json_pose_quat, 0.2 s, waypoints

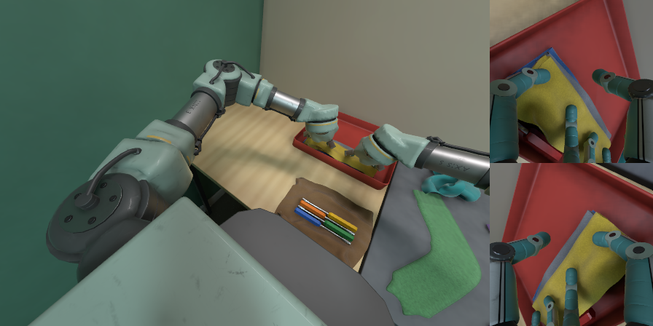R 670 -29 50, 71 0 -71, -71 0 -71, 62, tips 0 -39 147, 34 19 147, -34 20 147. L 671 129 50, 70 -1 -71, 71 0 70, 61, tips 0 39 147, 34 -20 147, -33 -19 146. Base. Camera 86 50 482, 49 41 -77, 64 -77 0
{"right": {"position": [0.670, -0.029, 0.050], "rotation": [0.269, -0.653, 0.654, -0.270], "gripper": 0.062, "thumb": [0.000, -0.039, 0.147], "index": [0.034, 0.019, 0.147], "middle": [-0.034, 0.020, 0.147]}, "left": {"position": [0.671, 0.129, 0.050], "rotation": [0.271, 0.655, 0.653, 0.267], "gripper": 0.061, "thumb": [0.000, 0.039, 0.147], "index": [0.034, -0.020, 0.147], "middle": [-0.033, -0.019, 0.146]}, "base": [0.000, 0.000, 0.000]}

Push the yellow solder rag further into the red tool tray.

{"right": {"position": [0.670, -0.028, 0.044]}, "left": {"position": [0.671, 0.129, 0.045], "index": [0.034, -0.019, 0.147]}}
